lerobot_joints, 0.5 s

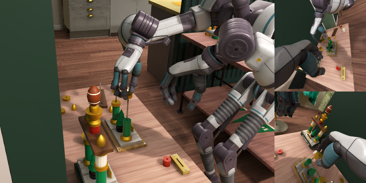R joints 101 17 -61 103 47 -87 42, 744 143 232, 2 1 -100, 87 49 2, 30, tips 21 28 154, 34 78 155, 9 78 155. L joints 87 71 -36 109 100 -79 -21, 656 361 296, 0 -1 -100, -57 82 0, 39, tips 21 -28 153, 34 -88 155, 9 -88 155. Torso joints 379. Base. Camera 1096 944 698, -39 -79 -47, -91 41 6
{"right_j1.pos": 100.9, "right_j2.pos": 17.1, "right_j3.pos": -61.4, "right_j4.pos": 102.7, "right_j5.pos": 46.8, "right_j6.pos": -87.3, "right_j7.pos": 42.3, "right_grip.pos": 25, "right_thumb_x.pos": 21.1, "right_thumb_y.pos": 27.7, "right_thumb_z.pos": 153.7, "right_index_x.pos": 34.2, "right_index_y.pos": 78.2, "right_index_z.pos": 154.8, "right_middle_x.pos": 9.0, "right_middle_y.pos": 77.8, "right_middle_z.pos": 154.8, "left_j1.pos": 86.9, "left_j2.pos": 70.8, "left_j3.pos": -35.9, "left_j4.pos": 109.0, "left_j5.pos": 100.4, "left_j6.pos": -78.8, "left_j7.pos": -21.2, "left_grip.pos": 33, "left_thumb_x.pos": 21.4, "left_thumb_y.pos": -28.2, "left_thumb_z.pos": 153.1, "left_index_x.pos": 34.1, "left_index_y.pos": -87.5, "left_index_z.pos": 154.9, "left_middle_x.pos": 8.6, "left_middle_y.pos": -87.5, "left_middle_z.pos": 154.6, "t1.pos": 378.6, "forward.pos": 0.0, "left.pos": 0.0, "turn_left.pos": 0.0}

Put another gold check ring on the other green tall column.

{"right_j1.pos": 100.0, "right_j2.pos": 16.6, "right_j3.pos": -62.2, "right_j4.pos": 102.5, "right_j5.pos": 45.5, "right_j6.pos": -86.6, "right_j7.pos": 42.6, "right_grip.pos": 13, "right_thumb_x.pos": 22.8, "right_thumb_y.pos": 43.7, "right_thumb_z.pos": 149.7, "right_index_x.pos": 32.9, "right_index_y.pos": 70.3, "right_index_z.pos": 152.7, "right_middle_x.pos": 8.6, "right_middle_y.pos": 70.1, "right_middle_z.pos": 151.6, "left_j1.pos": 86.9, "left_j2.pos": 70.9, "left_j3.pos": -35.9, "left_j4.pos": 109.0, "left_j5.pos": 100.4, "left_j6.pos": -78.7, "left_j7.pos": -21.3, "left_grip.pos": 33, "left_thumb_x.pos": 21.3, "left_thumb_y.pos": -28.3, "left_thumb_z.pos": 153.1, "left_index_x.pos": 34.1, "left_index_y.pos": -87.6, "left_index_z.pos": 154.9, "left_middle_x.pos": 8.6, "left_middle_y.pos": -87.6, "left_middle_z.pos": 154.5, "t1.pos": 378.6, "forward.pos": 0.2, "left.pos": 0.1, "turn_left.pos": 0.0}
